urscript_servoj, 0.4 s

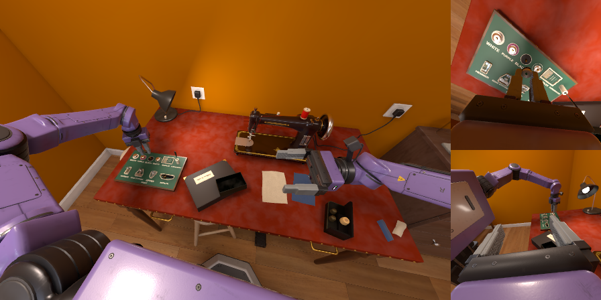R joints 138 54 26 121 49 -67 73, 382 -72 332, -21 97 -7, 98 22 1, 94. L joints 125 65 26 82 91 74 15, 491 511 95, -2 -1 -100, 54 -84 0, 19. Torso joints 733. Base. Camera 124 20 694, 61 16 -78, 26 -97 0
servoj([2.4019, 0.9368, 0.4570, 2.1120, 0.8503, -1.1774, 1.2778]) # right
rq_move(0) # right
servoj([2.1785, 1.1431, 0.4552, 1.4305, 1.5796, 1.2926, 0.2609]) # left
rq_move(202) # left
set_torso([0.733])
set_base([0.000, 0.000, 0.0000])

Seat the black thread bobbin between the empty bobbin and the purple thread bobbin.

servoj([2.4016, 0.9370, 0.4570, 2.1118, 0.8503, -1.1784, 1.2780]) # right
servoj([2.0327, 1.1168, 0.4962, 1.3802, 1.6323, 1.1745, 0.2836]) # left
rq_move(222) # left
set_base([0.000, 0.000, 0.0001])
